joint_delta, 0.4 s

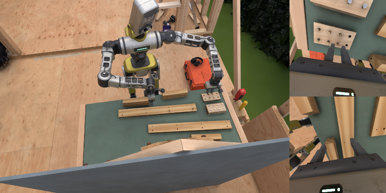R joints 97 16 -103 98 95 -78 -4, 404 -12 131, 0 0 -100, 100 -10 0, 78. L joints 51 73 -56 89 80 -86 7, 420 456 79, 0 0 -100, -10 -99 0, 21. Torso joints 471. Base. Camera 1082 -165 1317, -52 8 -85, 23 97 -4

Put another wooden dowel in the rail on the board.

L477490491486490532497500 B500500500
